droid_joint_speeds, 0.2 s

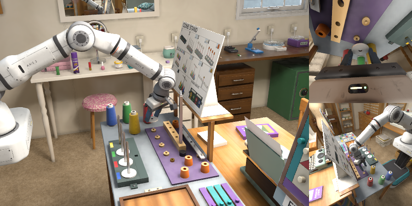R joints 6 59 68 23 69 45, 692 21 90, -20 39 -90, -88 -47 -1, 49. Torso joints 504. Camera 355 -1150 671, 26 88 -39, 95 -30 -3

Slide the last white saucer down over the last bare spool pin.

[0.10, -0.15, 0.04, -0.28, 0.36, -0.60, 0.58, 0.000]
